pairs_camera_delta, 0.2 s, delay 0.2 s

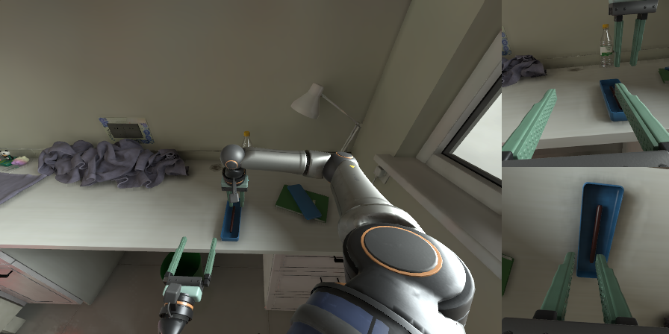R -52 133 612, -2 70 71, -100 -3 1, 28. L -155 224 497, 4 -58 81, 100 2 -3, 80. Camera 569, 0 -82 -58

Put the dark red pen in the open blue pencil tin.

R: position x=+29 y=-26 z=-27 rotation rx=+0.1 ry=+0.2 rz=-0.3 grip=+52 | L: rotation rx=-0.1 ry=+0.1 rz=-0.1
